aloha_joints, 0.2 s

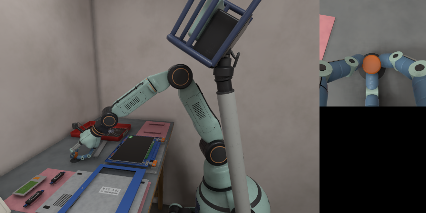R joints -12 9 104 -18 12 137, 618 116 6, 65 11 -75, -22 -92 -33, 18, tips 0 -20 146, 16 7 146, -12 6 145. Torso joints 24. Base. Camera 123 760 435, 16 -95 -26, -99 -17 2
[-0.210, 0.156, 1.823, -0.309, 0.210, 2.384, 0.13, 0.000, -0.020, 0.146, 0.016, 0.007, 0.146, -0.012, 0.006, 0.145, 0.024, 0.000, 0.000, 0.000]

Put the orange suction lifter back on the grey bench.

[-0.209, 0.158, 1.825, -0.311, 0.207, 2.386, 0.04, 0.000, -0.021, 0.146, 0.017, 0.008, 0.146, -0.013, 0.007, 0.145, 0.023, 0.000, 0.000, 0.000]
